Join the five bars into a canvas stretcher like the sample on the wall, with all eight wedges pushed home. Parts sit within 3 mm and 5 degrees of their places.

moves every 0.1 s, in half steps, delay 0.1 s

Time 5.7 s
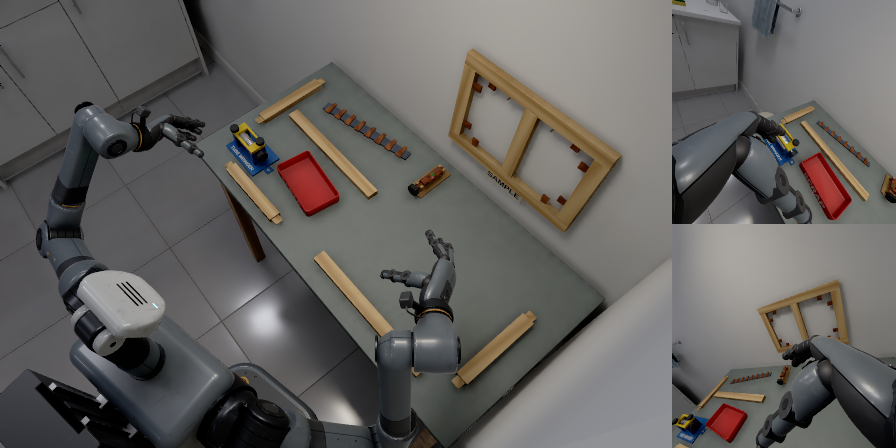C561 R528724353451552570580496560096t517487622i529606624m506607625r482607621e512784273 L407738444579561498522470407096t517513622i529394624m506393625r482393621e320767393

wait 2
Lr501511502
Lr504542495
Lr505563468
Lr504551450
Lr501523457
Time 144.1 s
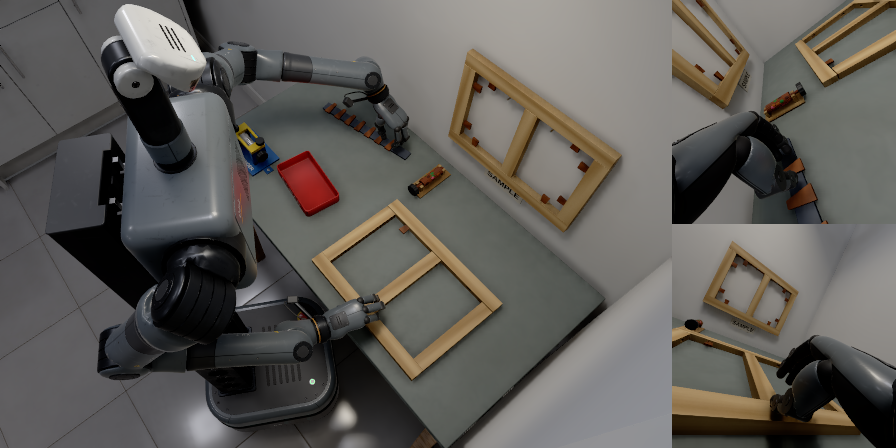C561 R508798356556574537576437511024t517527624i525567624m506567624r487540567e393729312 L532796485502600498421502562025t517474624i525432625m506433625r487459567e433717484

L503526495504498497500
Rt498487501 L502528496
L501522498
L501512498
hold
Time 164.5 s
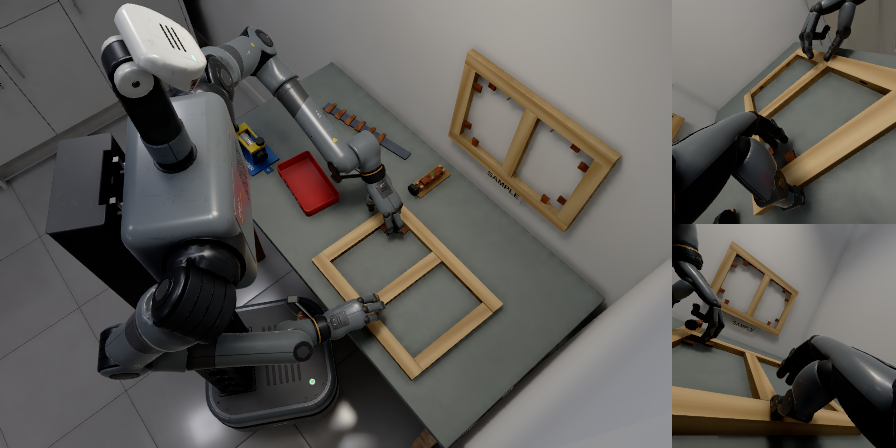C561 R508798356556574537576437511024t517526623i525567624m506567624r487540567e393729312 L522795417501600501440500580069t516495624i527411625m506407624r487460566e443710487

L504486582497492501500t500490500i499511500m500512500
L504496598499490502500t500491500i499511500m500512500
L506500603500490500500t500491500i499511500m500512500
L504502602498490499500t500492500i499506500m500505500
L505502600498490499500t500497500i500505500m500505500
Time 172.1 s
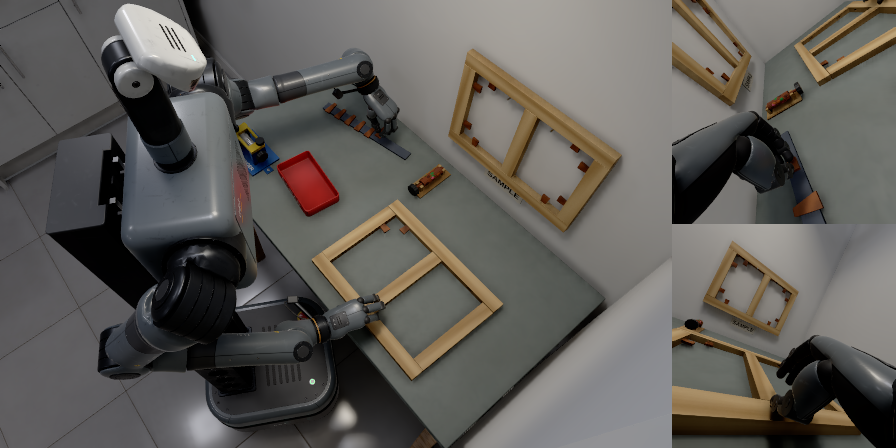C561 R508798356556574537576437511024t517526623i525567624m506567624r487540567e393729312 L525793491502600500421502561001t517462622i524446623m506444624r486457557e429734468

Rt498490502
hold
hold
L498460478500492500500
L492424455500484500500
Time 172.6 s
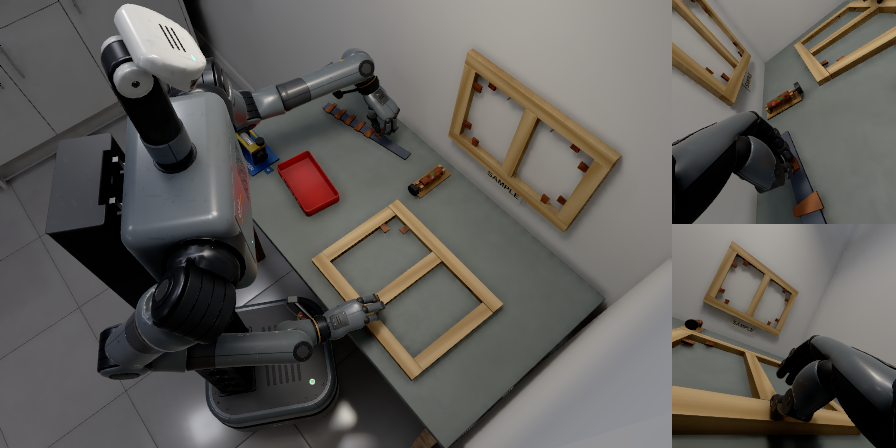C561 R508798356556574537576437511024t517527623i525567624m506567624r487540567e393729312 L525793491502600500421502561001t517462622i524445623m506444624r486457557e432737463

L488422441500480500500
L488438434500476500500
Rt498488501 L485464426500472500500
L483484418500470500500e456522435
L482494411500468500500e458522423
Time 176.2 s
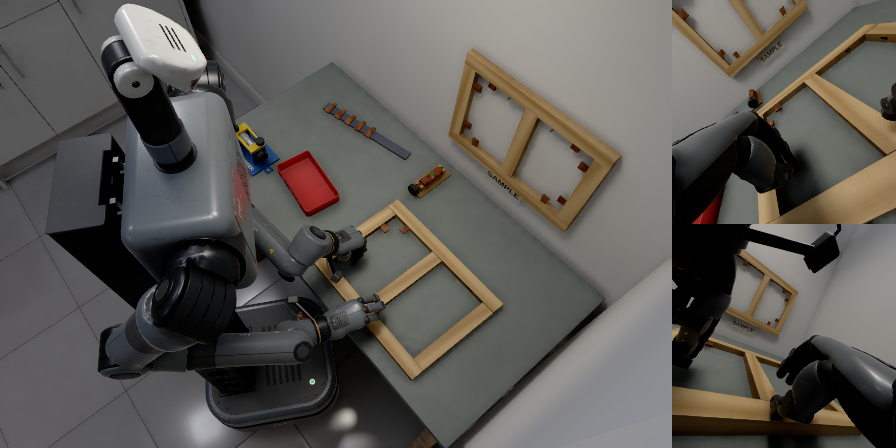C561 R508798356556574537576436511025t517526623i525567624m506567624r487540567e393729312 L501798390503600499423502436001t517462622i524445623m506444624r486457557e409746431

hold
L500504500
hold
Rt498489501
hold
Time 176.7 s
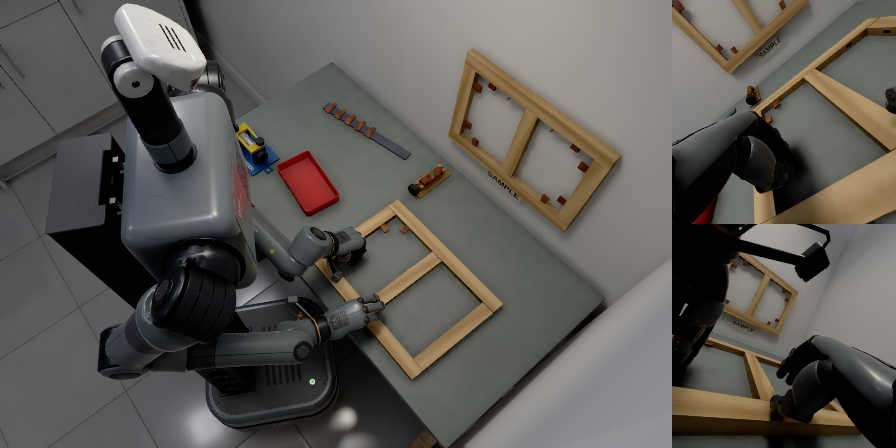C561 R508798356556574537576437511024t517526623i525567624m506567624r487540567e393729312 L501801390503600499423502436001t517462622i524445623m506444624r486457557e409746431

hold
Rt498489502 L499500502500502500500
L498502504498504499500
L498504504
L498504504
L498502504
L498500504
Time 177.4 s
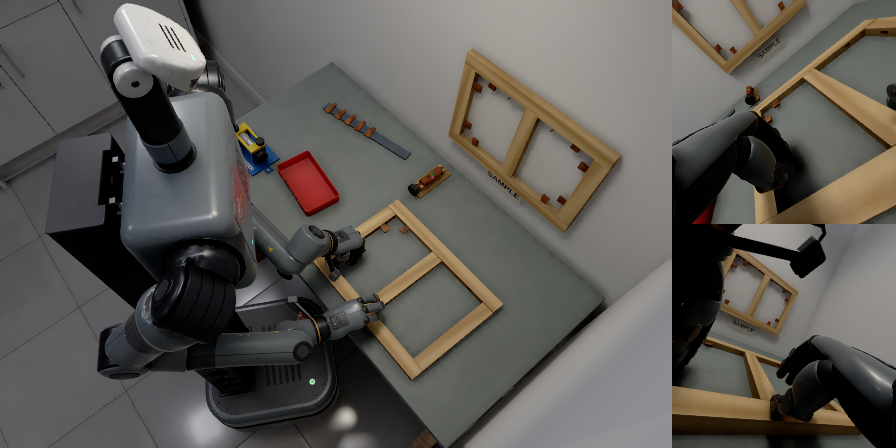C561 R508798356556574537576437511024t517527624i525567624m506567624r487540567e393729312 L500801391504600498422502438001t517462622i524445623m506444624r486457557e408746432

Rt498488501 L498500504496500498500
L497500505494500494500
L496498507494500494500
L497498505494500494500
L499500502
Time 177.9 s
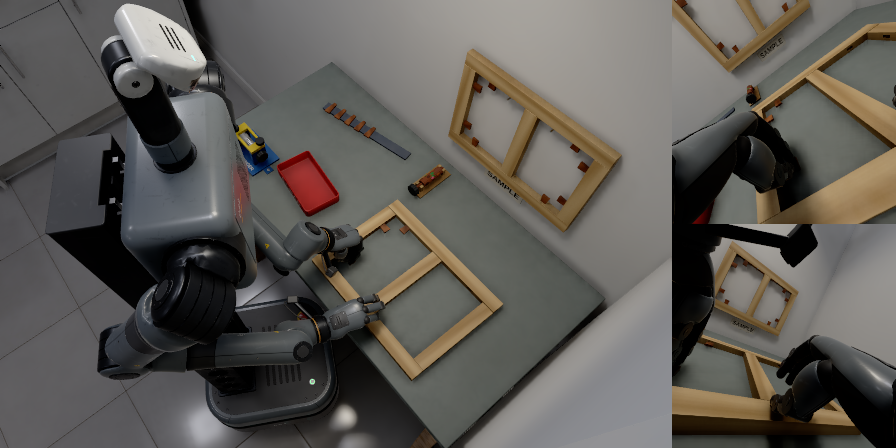C561 R508798356556574537576437511024t517527623i525567624m506567624r487540567e393729312 L499801392507600495422502438001t517462622i524446623m506444624r486457557e405744435

hold
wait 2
Rt498487501
hold
hold
L499500502
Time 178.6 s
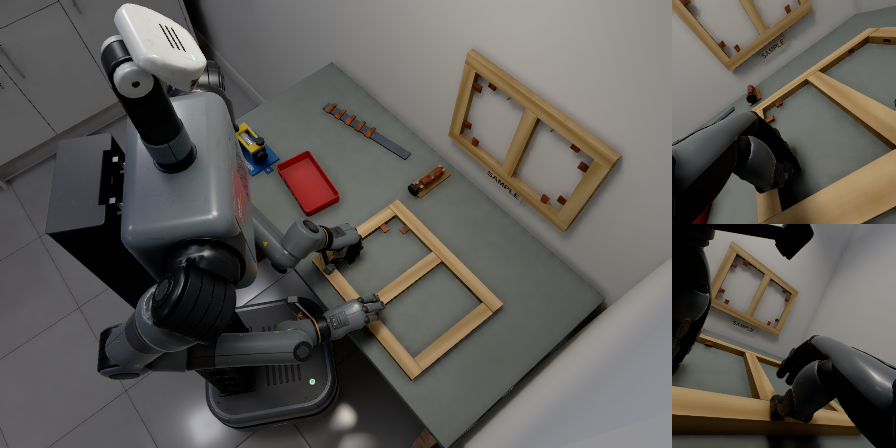C561 R508798356556574537576437511024t517527623i525567624m506567624r487540567e393729312 L499801392508599493422502437000t517462622i524446623m506444624r486457557e404744436

L496500503500502500500
L496500503498504499500
L496500503
L497500501500502500500t500499500i500498501m500501499r500501502
Lt500504501i500495501m500497500r500501505
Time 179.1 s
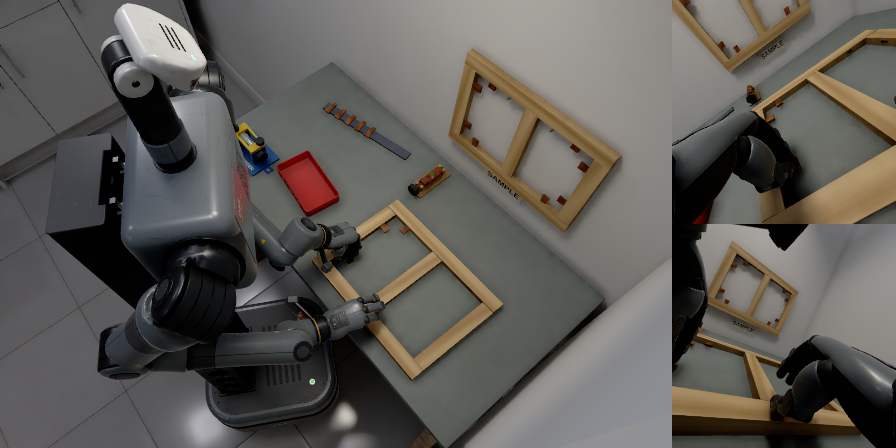C561 R508798356556574537576437511024t517526623i525567624m506567624r487540567e393729312 L498801393509599492421502439000t517461621i524445623m506444624r486457557e403743437

Lt500507502i501493502m500495501r500503507
Lt500507502m500495501r500502507
Lr500501505
Rt498488501 Lt500503500i500497500m500497500
Lt500504500i500496500m500496500
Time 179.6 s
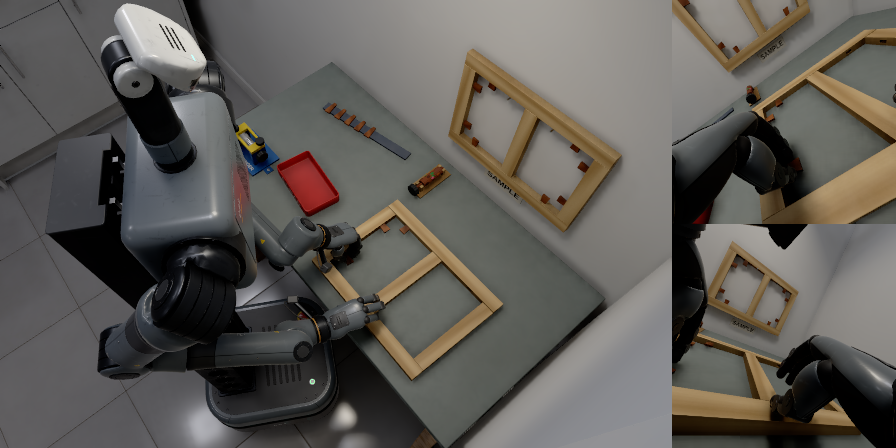C561 R508798356556574537576437511024t517526623i525567624m506567624r487540567e393729312 L498801393508599492421502439013t517468624i525438625m506438625r487460566e403743437

Lt500503500i500497500m500497500
hold
L500498500t500503500i500498500m500498500
L500484500t500503500i500497500m500497500
L502470501500502500500i500498500m500498500e499498506
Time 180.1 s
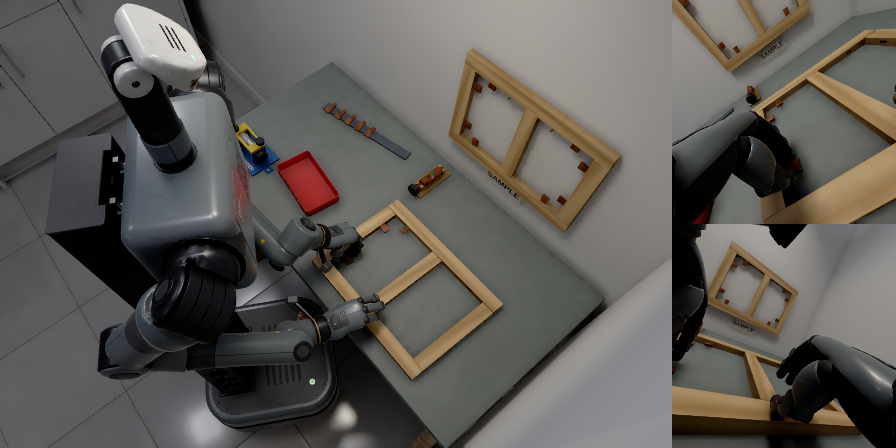C561 R508798356556574537576437511024t517526623i525567624m506567624r487540567e393729312 L498800393508599492421502439022t517472623i525434625m506434625r487460567e403743437

Rt498488502 L502466501502510501500t500507500i501493500m500493500e501496519
L501470503502520501500t500512500i501489500m500489500
L501476503503528499500t500516500i501485500m500484500
L499484502504532500500t500517500i502483500m500483500
Rt498488501 L499490502504534500500t500517500i502484500m500484500
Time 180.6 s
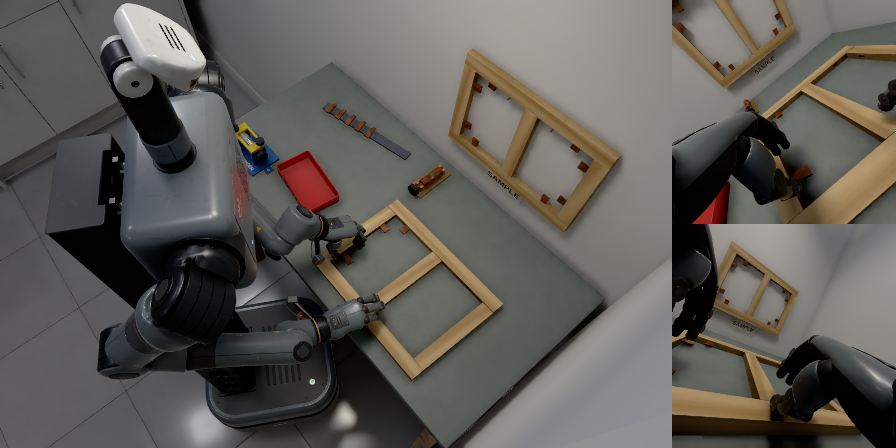C561 R508798356556574537576436511024t517527624i525567624m506567624r487540567e393729312 L498792393508599493411504454051t517487624i527419625m506419625r487460567e403742443

L500496504502536501500
L500500504502536501500
L500500504503534499500
L501500503502534501500e519482549
L501500503504536502500
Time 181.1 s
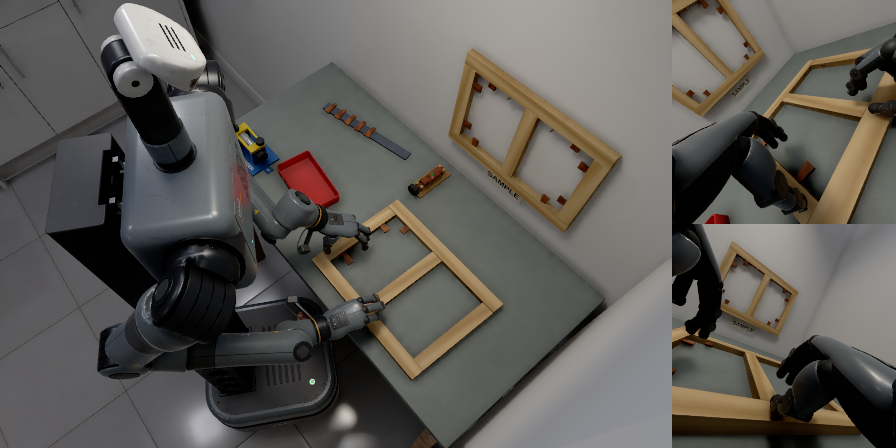C561 R508798356556574537576437511024t517527624i525567624m506567624r487540567e393729312 L497791394506600495401505486078t517501624i528406625m506406625r487460567e405737455

L500502504504536502500
L500502504502534501500
L500500504502534501500
L501500503502534501500
Rt498487501 L500502504502534501500e535472544
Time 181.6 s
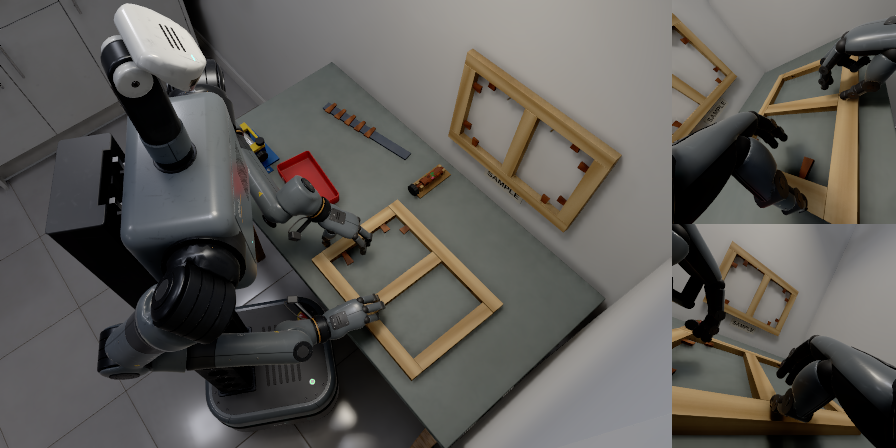C561 R508798356556574537576437511024t517527624i525567624m506567624r487540567e393729312 L497791395504600497402505520079t517501624i528406625m506406625r487460567e411732468

L500500504502534501500
L500500504502534501500
L501502503503536504500
L501502503503536504500
L500502504501534503500
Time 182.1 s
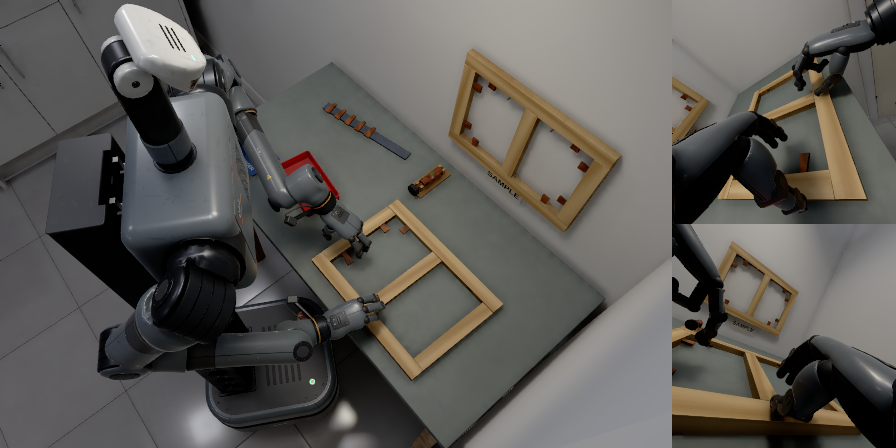C561 R508798356556574537576437511024t517526623i525567624m506567624r487540567e393729312 L496791396503600499415503552079t517501624i528406625m506406625r487460567e421724479

L500508504501534503500
L500514504501534503500
L500518504501534503500
L501520503501534503500
L501512503501520503500
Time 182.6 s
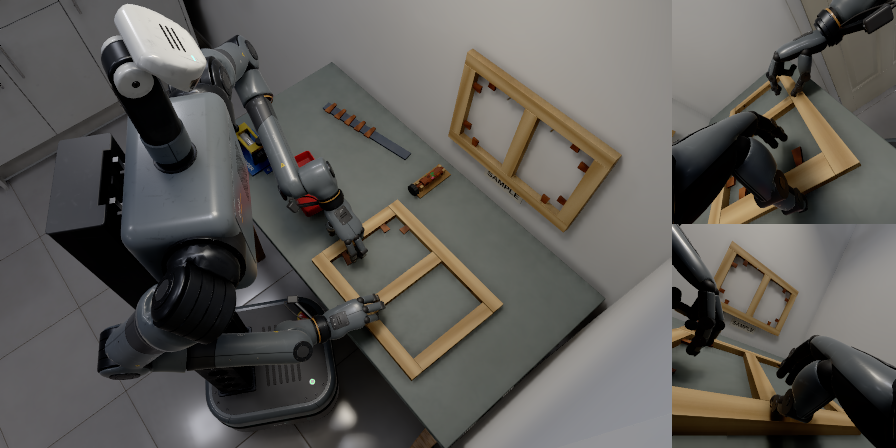C561 R508798356556574537576437511024t517526623i525567624m506567624r487540567e393729312 L496794397501600500437501577079t517501624i528406625m506406625r487460567e433715485

hold
L501500498
Rt498488501 L501500498
hold
hold
L498508495
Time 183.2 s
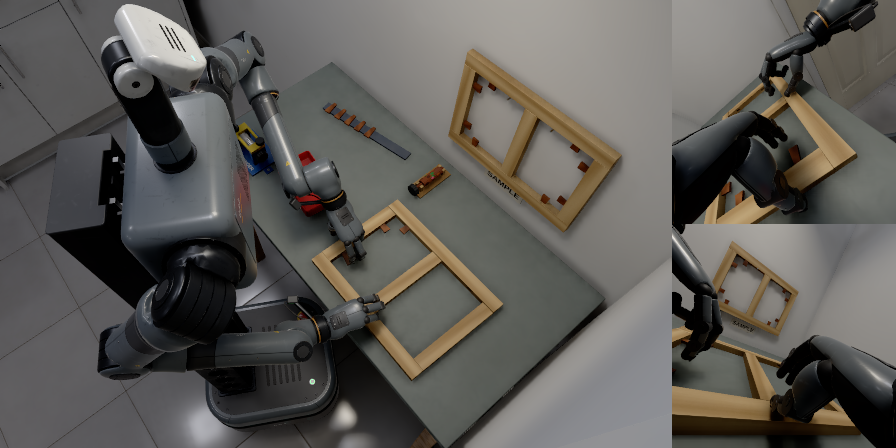C561 R508798356556574537576437511024t517526623i525567624m506567624r487540567e393729312 L496795397500600500441500581079t517501624i528406625m506406625r487460567e437713486

L495514488
L495518488
L497520494501500498500
L497522496
L500522500t500497500i500502500m500502500
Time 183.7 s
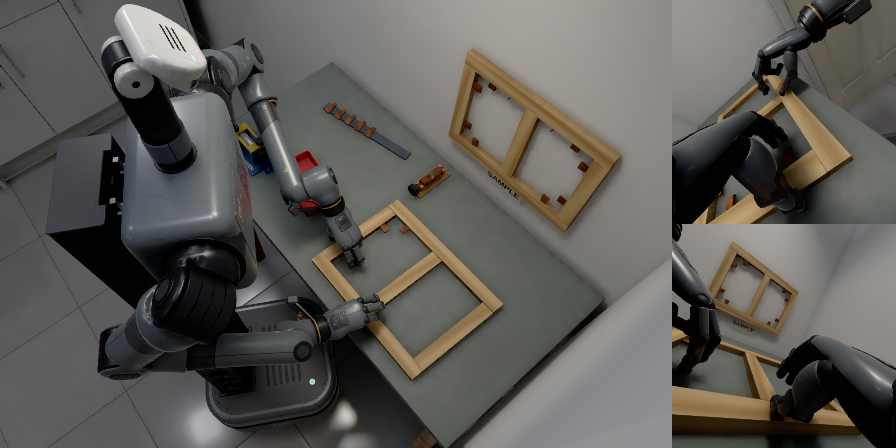C561 R508798356556574537576437511024t517526623i525567624m506567624r487540567e393729312 L495800395501600501441500581079t517501624i528406625m506406625r487460567e436717484

L501516498t500492500i499508500m500508500
L500508500t500488500i499511500m500512500
L501504503t500488500i499511500m500512500
L500502504t500499500i500499500m500500499
L501502507t500490500i500501500m500502499r500500499
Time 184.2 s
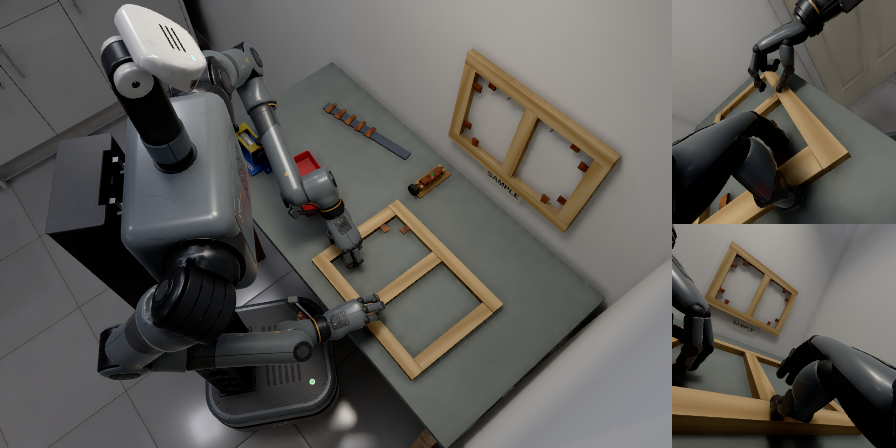C561 R508798356556574537576437511024t517526623i525567624m506567624r487540567e393729312 L495802395501600500441500581062t517495624i527417625m506415625r487460567e435719483

L501502507t501478499i500507500m500507499r500500497
L501500507t502466495i499516499m500515498
L502500505t502465493i499517498m500514497r500500497
L504502502500500500500t503463490i498520497m500521495r500500497
Lt505463489i498520496m500522494r500500497
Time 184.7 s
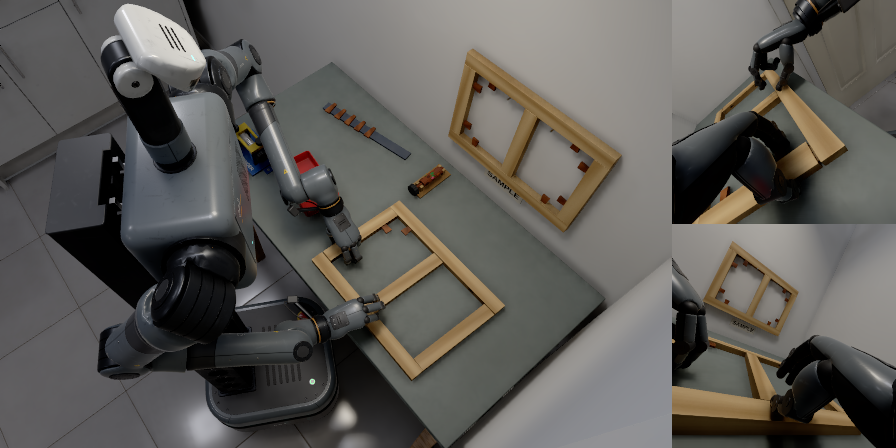C561 R508798356556574537576436511024t517527623i525567624m506567624r487540567e393729312 L494802397501600500441500581048t515485624i526423625m506417624r487460563e434717484

Li500507498m500526493r500500497
Lt505470492i501495501m500521496r500500497
Rt499488502 Lt504477495i501490502m500517497
L504500497t503485497i501488502m500514498r500499497
Lt501498500i501492502m500510500r500501506
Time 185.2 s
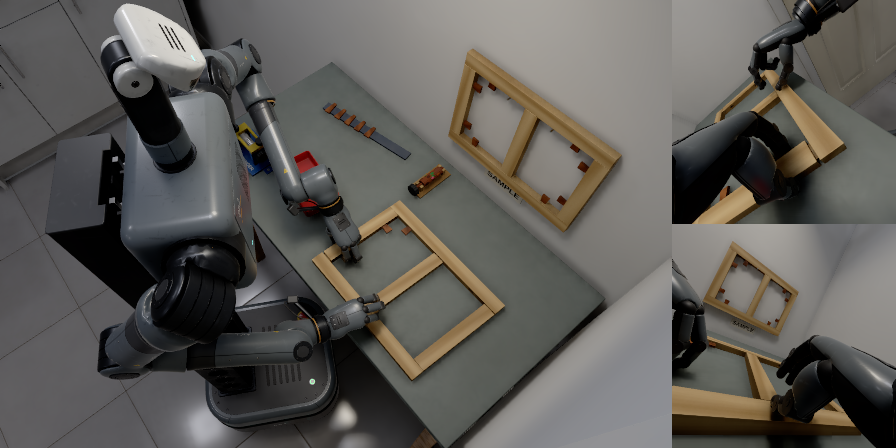C561 R508798356556574537576436511024t516527623i525567624m506567624r487540567e393729312 L494802397501600500441501581044t516484623i526430624m506416625r487460559e434717484

Lt502497500i500495501m500512500
Lt502495500m500513499
Lt502492500m500513498r500499504
Lt502490500m500514498
Lt502489500i500501500m500514498
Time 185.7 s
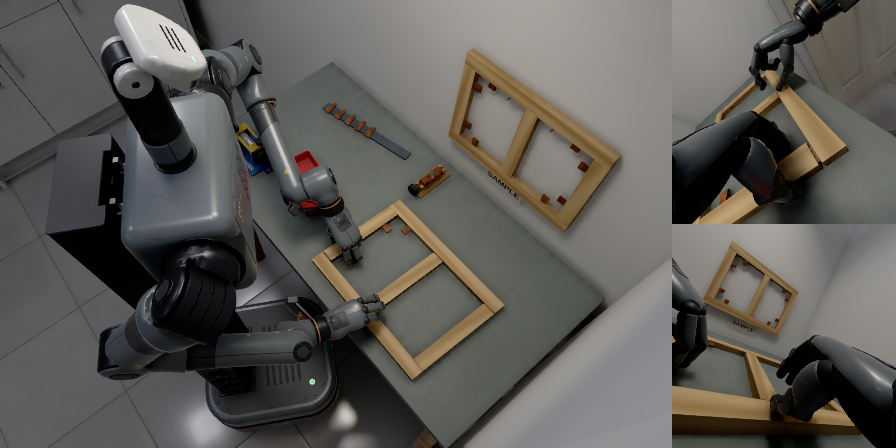C561 R508798356556574537576437511024t517527624i525567624m506567624r487540567e393729312 L495802396501600500441501581051t516489624i526422625m506420626r487460566e435717484

Rt499487501 Lt502487499m500515497
Lt502485499i500502500
Lt503484499i500502500m500516496
Lt503483498i500503500
Rt498487501 Lt503481498m500517496
Lt502480497m500518495
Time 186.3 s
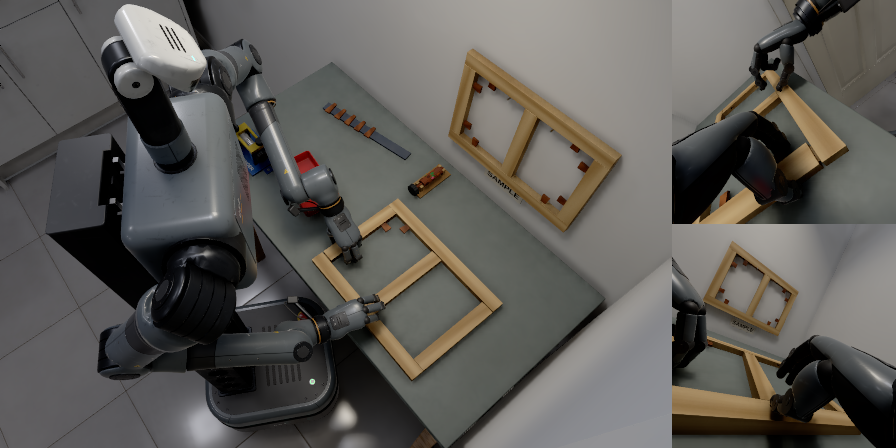C561 R508798356556574537576437511024t517527623i525567624m506567624r487540567e393729312 L495802397501600500441501581050t517488624i526424625m506421626r487460567e434717484

Lt502479497i500502499m500519494
Lt502478496
Lt502477497m500520494
Lt503476496m500521494
Lt503475495m500522493
Lt503474496m500523493
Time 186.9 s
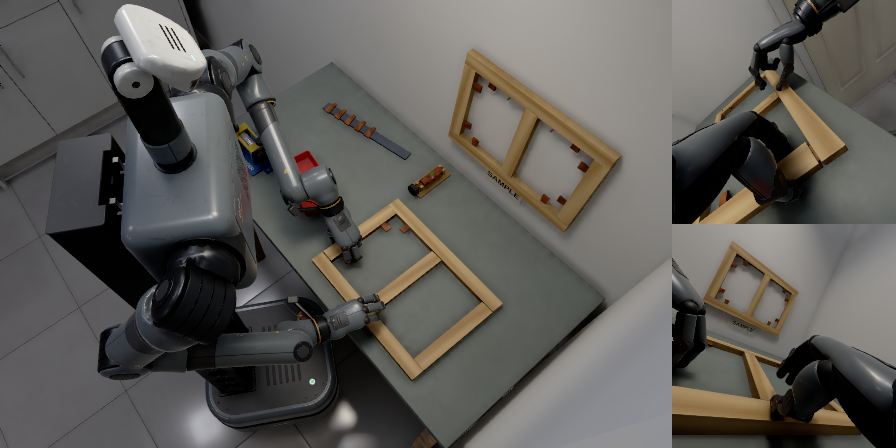C561 R508798356556574537576436511024t517527623i525567624m506567624r487540567e393729312 L494802397501600500441501581047t517487624i526426624m506420625r487460567e434717484

Lt503473495i500499501
Lt503472495m500525492
Lt503471494
Lm500526491
Lt503470494m500527491
Lt503469493m500528490
Lt503468493i500499500
Lt504467492m500529489
Lt504466492m500530489
Lt504465491i500500499m500530488
Lt504464491m500531488
Lm500532488
Lm500532487
Lt504463490m500533486
hold
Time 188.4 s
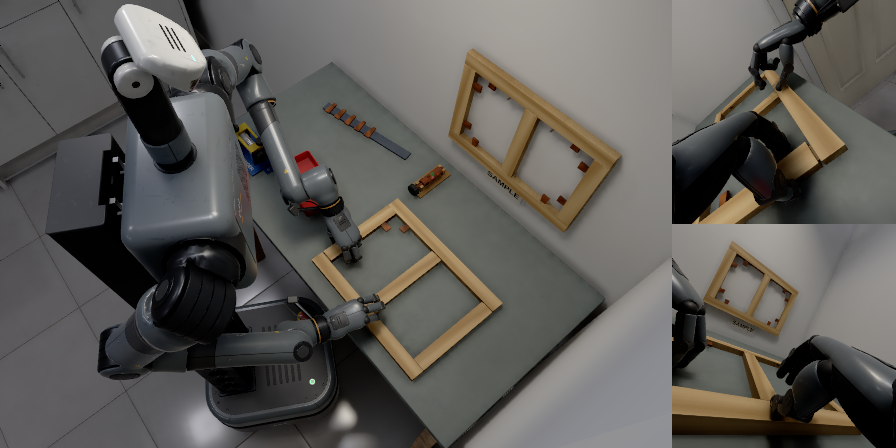C561 R508798356556574537576436511024t517527623i525567624m506567624r487540567e393729312 L494802397501600500442501581048t517487624i526425624m506420625r487460567e435717484

Rt499487501 Lm500534486
Li500500501
hold
Rt499487502
Lt504462489i500501500
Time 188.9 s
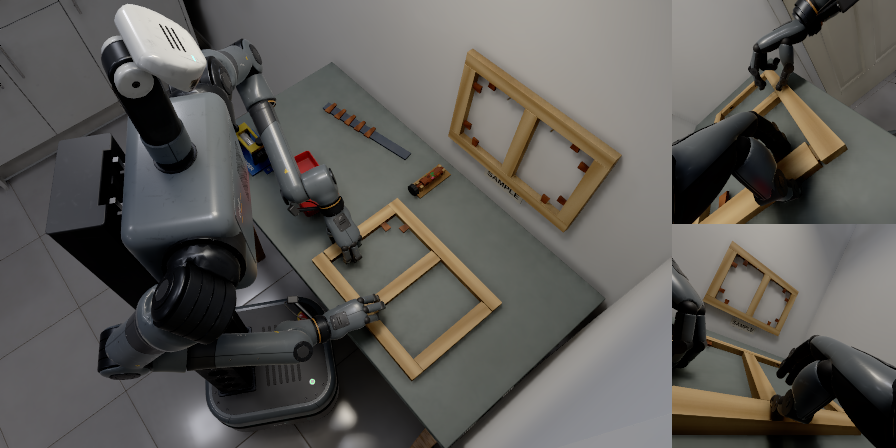C561 R508798356556574537576436511024t517526623i525567624m506567624r487540567e393729312 L494802397501600500442501581048t517487624i526424625m506421625r487460567e435717484

hold
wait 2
Lt503468492i501494500m500528488
Lt503466491i500496500m500530487
Lt503471493i501490499m500525489
Lt503475496i501487499m500521491
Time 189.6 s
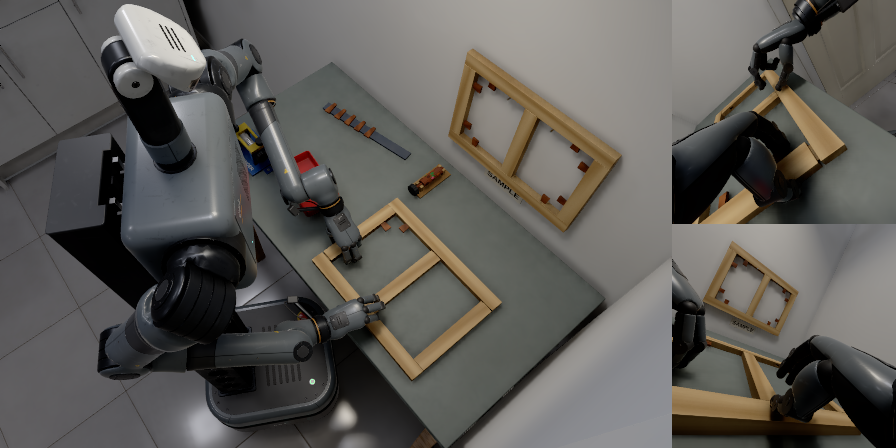C561 R508798356556574537576436511024t517527623i525567624m506567624r487540567e393729312 L494802397501600500442501581049t516487623i526422625m506421624r487460567e435717484

Rt500487501 Lt503477496i501487499m500519492
Lt502478497i500495500m500518493
Lt502479497i500502500m500517494
Lt502480498i500504501m500516496
Lt502481498m500514496
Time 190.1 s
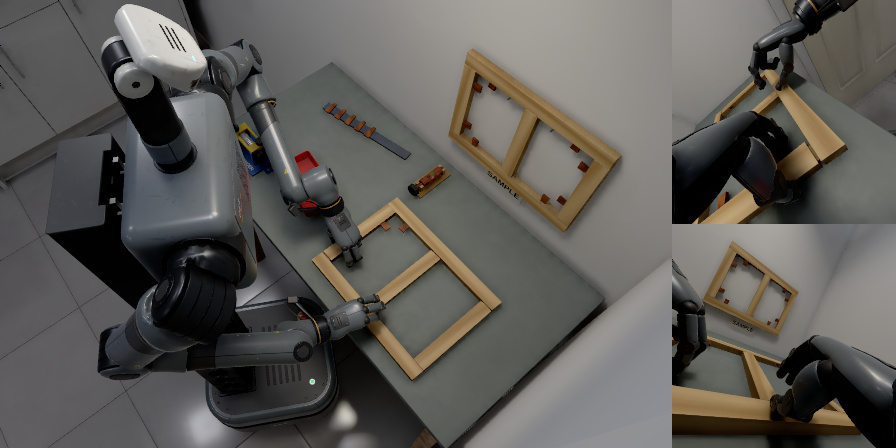C561 R508798356556574537576437511024t517527623i525567624m506567624r487540567e393729312 L494803397501600500441500581056t516488623i528410624m506421623r487460567e435717484

Lt502482498i500502500m500513497
Lt502483499i500502500m500511498
Rt499487502 Lt502485499m500510498
Lt502486499m500509498
Lt502487499m500508499
Lt502488499m500506499
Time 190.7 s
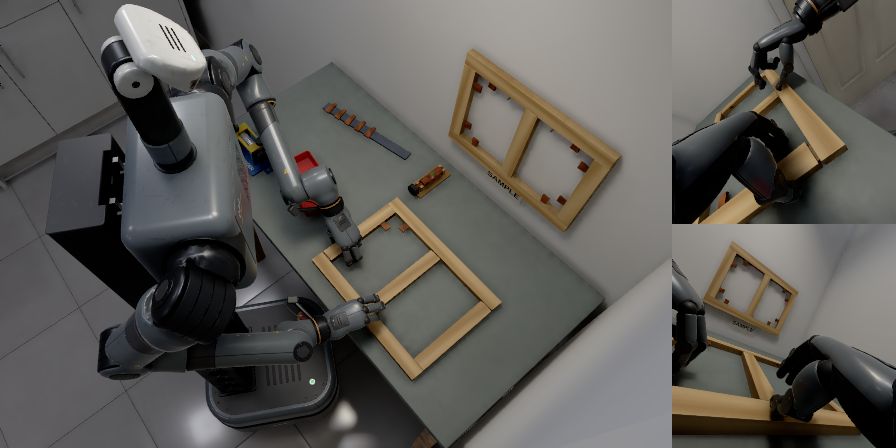C561 R508798356556574537576436511024t517527624i525567624m506567624r487540567e393729312 L494802397501600500441500581055t517488624i527413625m506420623r487460567e434717484

Lt502489500m500505500
Lt502490500m500504500
Rt499487501 Lt502492500m500503500
Lt502493499m500502500
Lt502494499m500501500
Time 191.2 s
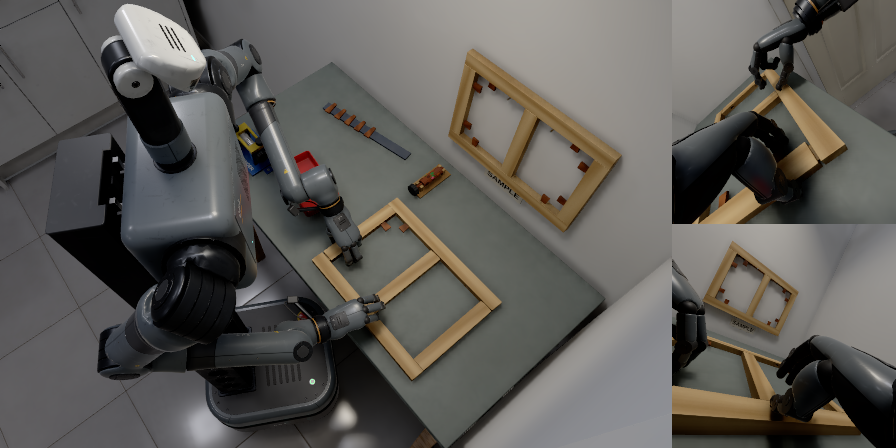C561 R508798356556574537576436511024t517527624i525567624m506567624r487540567e393729312 L494802397501600500441500581055t517488624i527413625m506419624r487460567e434717484

Lt502495499m500501500
Lt501497500m500499500
Rt499486501 Lm500499500
Lt501498500m500498500
Lt501499500i500499500m500497500
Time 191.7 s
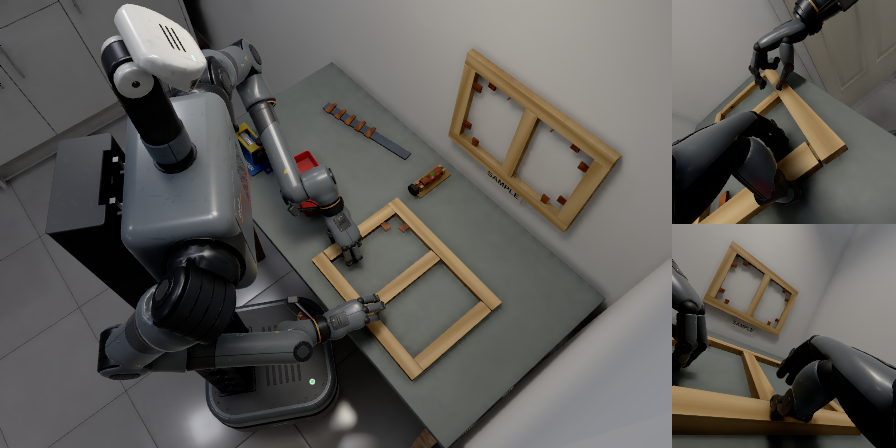C561 R508798356556574537576436511024t517527623i525567624m506567624r487540567e393729312 L494802397501600500441501581057t517489624i527414625m506417624r487460567e434717484

Lt501500500m500496500
Lt500501500
Lt500501500
Lt500501500
L500498500t500503500i500499500m500498500
L500480500t499504500e509484509
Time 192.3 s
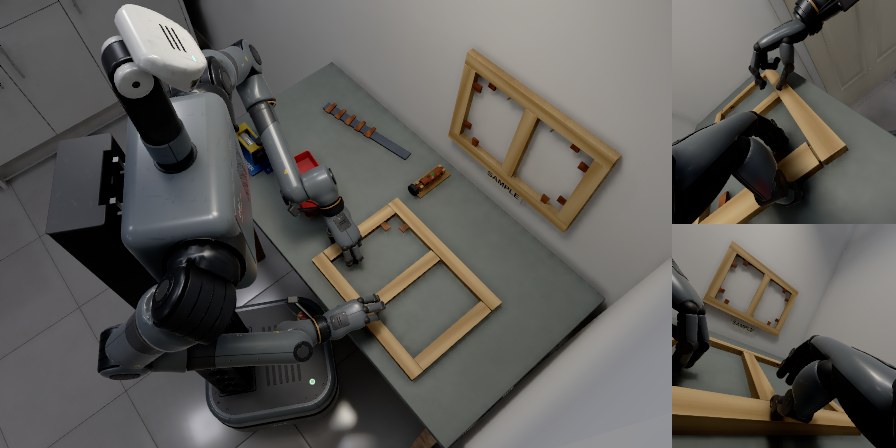C561 R508798356556574537576436511024t517526623i525567624m506567624r487540567e393729312 L495802397501600500441501581061t518491624i527413625m506413624r487460567e434717484

Rt498487501 L502460501e509474516
L502452501
L503454499
Rt499488502 L503470499
hold
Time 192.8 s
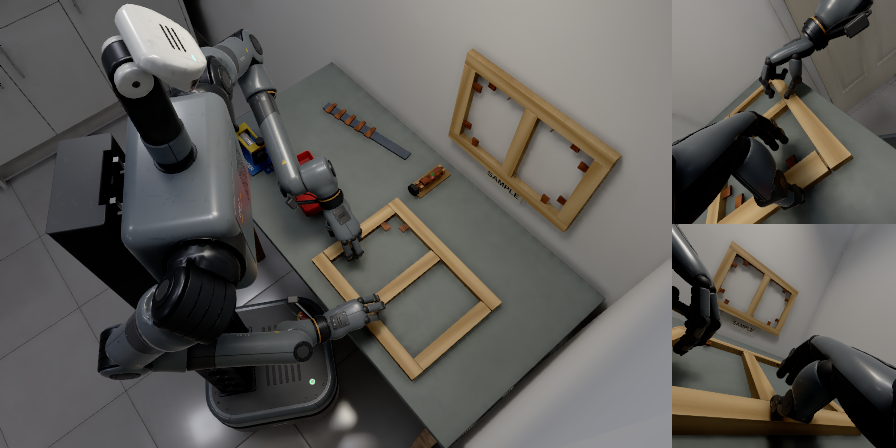C561 R508798356556574537576436511024t517526623i525567624m506567624r487540567e393729312 L495793397501600500441501581066t517494624i527412625m506411624r487460567e436712487

L500500500
hold
hold
Le519484506
L502500501e540470510
L505500503e547466510
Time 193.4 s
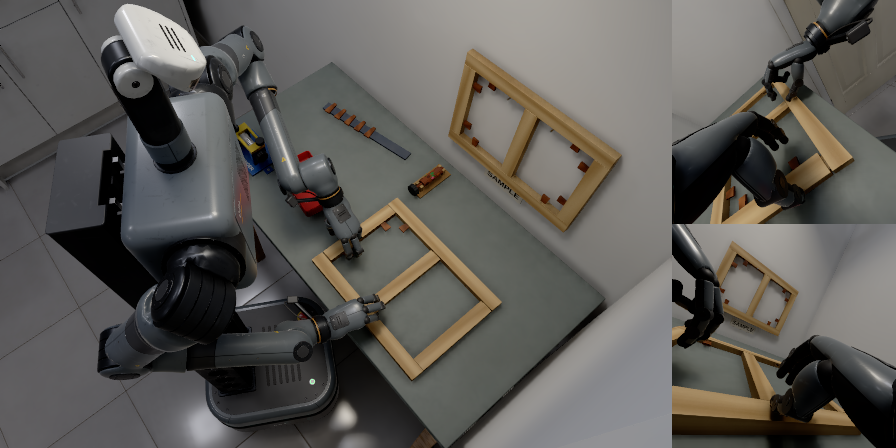C561 R508798356556574537576436511024t517527623i525567624m506567624r487540567e393729312 L494791396501600500441500581066t517494624i527412625m506411624r487460567e438710488

L504502502498500499500e546466507
L504500502e544468503
L504500502500498500500e542470502
Le544470499
Rt498487501 L503500499e542470498
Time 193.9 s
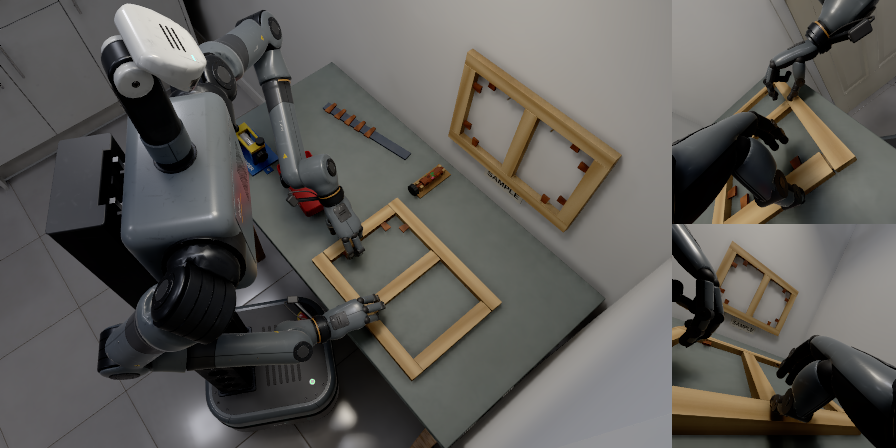C561 R508798356556574537576437511024t517527624i525567624m506567624r487540567e393729312 L495791397501600500441501581066t517494624i527412625m506411624r487460567e450701490

Le526482498
hold
hold
L504490500495490488500
Rt499487501 L511482501491480479500
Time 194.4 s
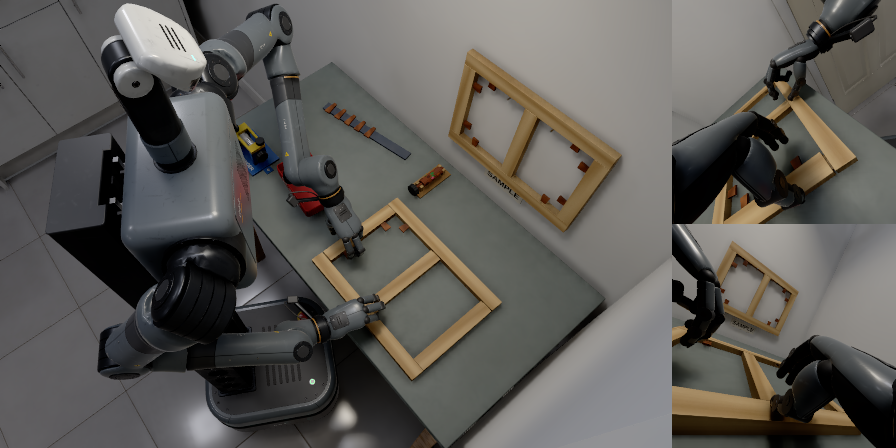C561 R508798356556574537576437511024t517527623i525567624m506567624r487540567e393729312 L494791397501600500441501581066t517494624i527412625m506411624r487460567e456697489

L510480503490476476500
L511480501490476476500
L511482501488478475500
L511482501488478475500
L511482501486476476500
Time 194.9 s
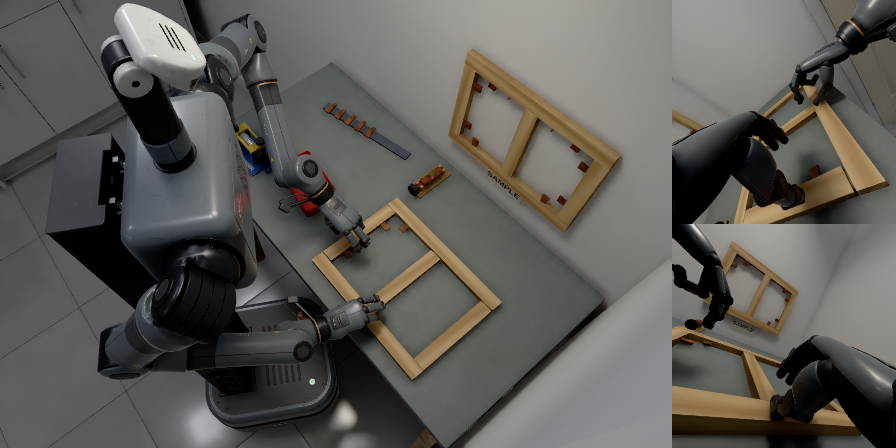C561 R508798356556574537576436511024t517526623i525567624m506567624r487540567e393729312 L498786397523597493428522566066t517494624i527412625m506411624r487460567e437705490

L513480500483476477500
L513482500485478478500
Rt499487502 L511482501483480477500
L511480501480480478500
L513480500482480479500
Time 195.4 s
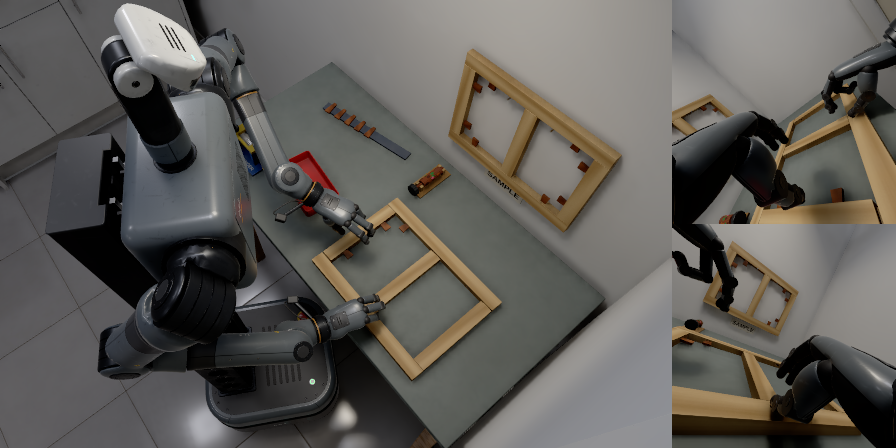C561 R508798356556574537576436511024t517526623i525567624m506567624r487540567e393729312 L502780398545588486423546544066t517494624i527412625m506411624r487460567e424712487

L513482500482480479500
Rt499487501 L513482500479482480500
L512484502477482479500
L512482502476482480500
L512482499476484480500
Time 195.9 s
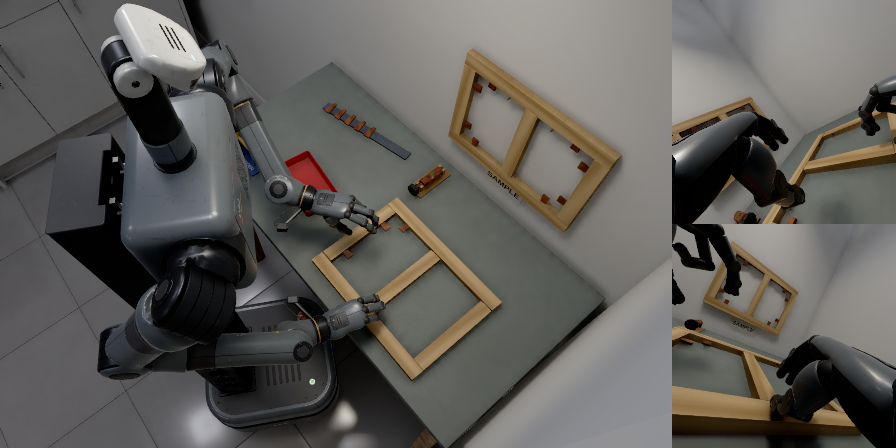C561 R508798356556574537576437511024t517527623i525567624m506567624r487540567e393729312 L506775398564574480428567519066t517494624i527412625m506411624r487460567e420717483

L512482502476484480500e506522485
L512482502476484482500
L513484500477486483500
L509492500486492488500
hold
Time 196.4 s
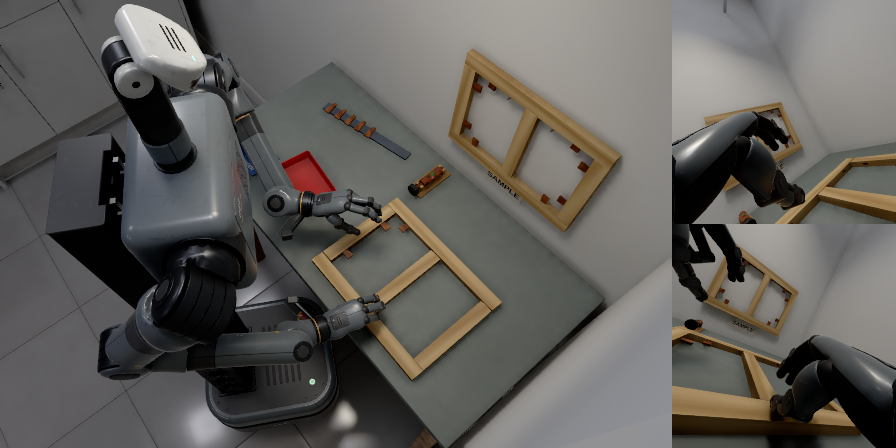C561 R508798356556574537576437511024t517526623i525567624m506567624r487540567e393729312 L510769398579557476440580491066t517494624i527412625m506411624r487460567e420723479

hold
hold
R500484500
R504458502499500497500
R511430513505496487500t499496500e489488492
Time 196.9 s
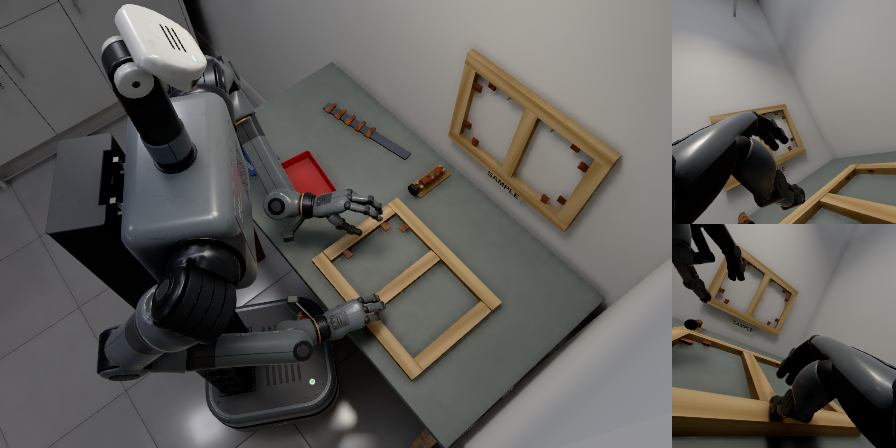C561 R508796356556574537577437511030t517520624i525567624m506567624r487540567e393729310 L510769398580555476442581489066t517494624i527412625m506411624r487460567e420724478

R518412521508494477500t500508499e493492501
R521404528508494473500t501510499e496496507
R524410527508494473500t501509499e501502507
R516446518505496482500e504504505
R506482506t500502500
